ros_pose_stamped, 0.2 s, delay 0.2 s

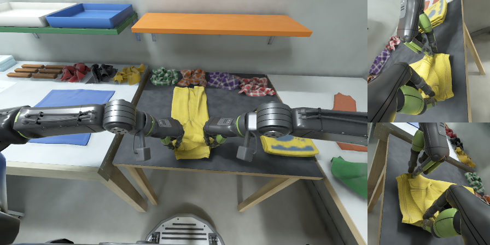R 371 -85 52, 5 8 -100, 55 83 9, 0, tips 14 39 125, 17 52 126, 6 45 63, -10 43 56, -22 42 51. L 361 36 49, 4 -8 -100, -45 89 -9, 0, tips 14 -38 126, 17 -53 126, 6 -45 63, -10 -43 56, -22 -42 51. Base. Camera 100 1 471, 66 1 -75, 2 -100 0
right_pose: {position: {x: 0.3707, y: -0.0848, z: 0.0516}, orientation: {x: 0.289, y: 0.956, z: 0.044, w: 0.013}}
right_gripper: {position: 0.0000}
right_thumb: {thumb_x: 0.0145, thumb_y: 0.0388, thumb_z: 0.1251}
right_index: {index_x: 0.0166, index_y: 0.0519, index_z: 0.1257}
right_middle: {middle_x: 0.0065, middle_y: 0.0447, middle_z: 0.0625}
right_ring: {ring_x: -0.0104, ring_y: 0.0428, ring_z: 0.0559}
right_little: {little_x: -0.0220, little_y: 0.0420, little_z: 0.0511}
left_pose: {position: {x: 0.3613, y: 0.0361, z: 0.0487}, orientation: {x: -0.230, y: 0.972, z: -0.041, w: 0.010}}
left_gripper: {position: 0.0000}
left_thumb: {thumb_x: 0.0144, thumb_y: -0.0376, thumb_z: 0.1257}
left_index: {index_x: 0.0171, index_y: -0.0525, index_z: 0.1260}
left_middle: {middle_x: 0.0065, middle_y: -0.0447, middle_z: 0.0626}
left_ring: {ring_x: -0.0105, ring_y: -0.0429, ring_z: 0.0558}
left_little: {little_x: -0.0218, little_y: -0.0422, little_z: 0.0509}
base: {forward: 0.0000, left: 0.0000, turn_left: 0.000}

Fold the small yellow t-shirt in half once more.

right_pose: {position: {x: 0.3851, y: -0.0850, z: 0.0695}, orientation: {x: 0.293, y: 0.955, z: 0.040, w: 0.014}}
right_thumb: {thumb_x: 0.0166, thumb_y: 0.0558, thumb_z: 0.1185}
right_index: {index_x: 0.0196, index_y: 0.0354, index_z: 0.1189}
right_middle: {middle_x: 0.0065, middle_y: 0.0447, middle_z: 0.0629}
right_ring: {ring_x: -0.0101, ring_y: 0.0424, ring_z: 0.0559}
right_little: {little_x: -0.0214, little_y: 0.0416, little_z: 0.0510}
left_pose: {position: {x: 0.3763, y: 0.0366, z: 0.0659}, orientation: {x: -0.245, y: 0.969, z: -0.033, w: 0.007}}
left_thumb: {thumb_x: 0.0165, thumb_y: -0.0579, thumb_z: 0.1180}
left_index: {index_x: 0.0198, index_y: -0.0345, index_z: 0.1189}
left_middle: {middle_x: 0.0065, middle_y: -0.0444, middle_z: 0.0632}
left_ring: {ring_x: -0.0107, ring_y: -0.0433, ring_z: 0.0556}
left_little: {little_x: -0.0211, little_y: -0.0413, little_z: 0.0516}
base: {forward: -0.0001, left: 0.0000, turn_left: 0.000}
